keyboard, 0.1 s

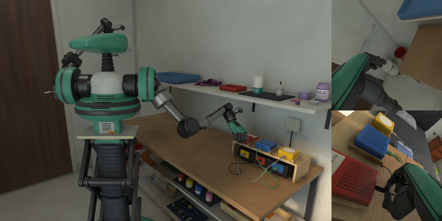R 436 523 1183, 4 100 2, 46 0 -89, 0, tips 14 38 107, 19 52 109, 7 45 63, -10 42 56, -22 42 51. L -365 10 1588, 0 100 0, -2 0 -100, 96, tips 15 12 123, 21 -106 124, 4 -106 125, -13 -107 122, -28 -104 102. Base. Camera 636, 0 26 97, 100 1 0

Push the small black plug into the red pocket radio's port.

-
